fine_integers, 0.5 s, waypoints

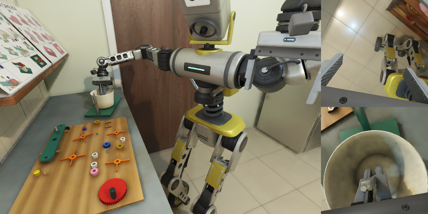R 273 -560 76, 32 34 -88, 72 -69 0, 8. L 195 281 309, 0 0 -100, 0 -100 0, 110. Base. Camera 613 359 441, -59 -67 -44, -74 67 -3
27312,-56038,7619,-26428,-11292,-6533,751,19477,28112,30917,31412,3,6,11000,0,0,0

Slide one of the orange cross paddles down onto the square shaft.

27312,-56037,7519,-26429,-11297,-6526,2151,19488,28089,30918,31413,-1,8,11000,1,0,1
